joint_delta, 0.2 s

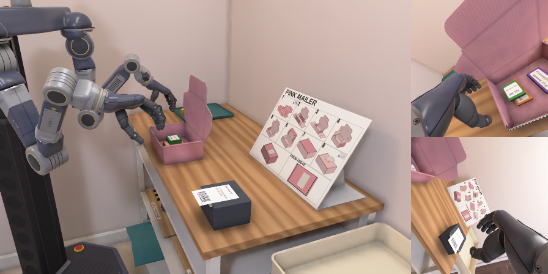R joints 7 32 15 109 39 -91 -64, 551 -217 1107, 57 0 -82, 53 76 37, 47, tips 15 16 124, 21 78 126, 4 78 126, -13 78 122, -28 81 109. L joints 33 4 -18 131 -13 -101 18, 371 322 990, 0 0 -100, -78 -62 0, 70, tips 15 -4 125, 21 -89 125, 4 -89 125, -13 -90 122, -27 -91 108. Torso joints 650. Base. Camera 895 -950 1419, -23 90 -38, 97 25 0

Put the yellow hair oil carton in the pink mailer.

R500501500498499501500499t500500500i500500500m500500500l500500500 L566487566505551520428501t500500500i500500500m500500500r500500500 B500500500
